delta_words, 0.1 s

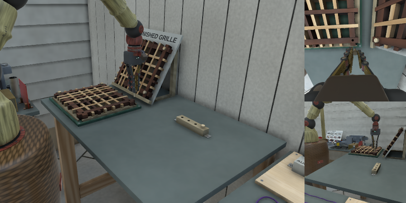R -75 418 1174, 1 100 0, 78 0 62, 15. Base. Camera 1386, 1 39 92, 100 -2 0

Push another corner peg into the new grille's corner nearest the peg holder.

R left 25 down 13 away 18 tipaway 0 close 15 B500500500
